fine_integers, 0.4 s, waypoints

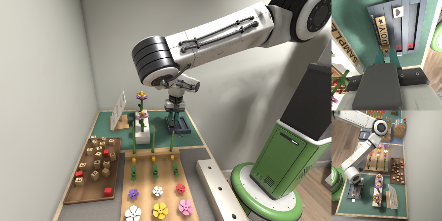R 484 -297 58, 0 0 -100, -98 20 0, 19. Base. Camera 798 305 508, -35 -79 -49, -93 36 8
48354,-29706,5838,-19804,24344,-1,1900,0,0,0

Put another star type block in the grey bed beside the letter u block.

48354,-29706,5638,-19819,24338,-11,1400,27,-16,2
